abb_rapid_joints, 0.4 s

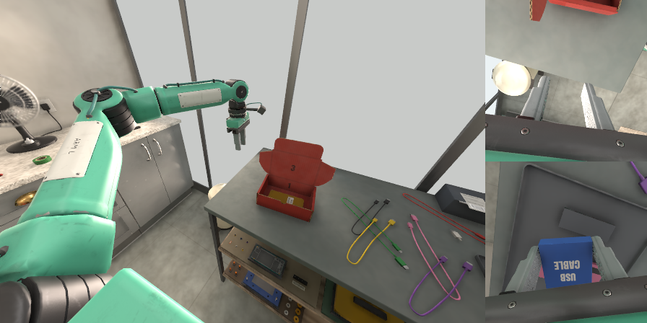R joints 110 80 -109 96 93 -91 -98, 518 -569 117, -1 -1 -100, 92 39 -1, 61. L joints 115 44 -109 81 111 -88 -54, 666 304 226, 0 -8 -100, -100 -3 0, 40. Torso joints 558. Base. Camera 135 38 547, 74 36 -56, 44 -90 0
T_ROB_R: MoveAbsJ [110.4,80.3,-109.1,95.7,92.9,-91.2,-97.9], vmax, fine, tool0;
T_ROB_R: g_MoveTo 60.9;
T_ROB_L: MoveAbsJ [115.1,44.1,-109.3,81.3,111.3,-88.5,-54.0], vmax, fine, tool0;
T_ROB_L: g_MoveTo 39.9;
Set_torso [558.2];
Set_base [0.0,0.0,0.0];

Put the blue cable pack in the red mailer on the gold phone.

T_ROB_R: MoveAbsJ [109.8,70.3,-109.5,103.5,95.9,-88.1,-77.0], vmax, fine, tool0;
T_ROB_R: g_MoveTo 58.1;
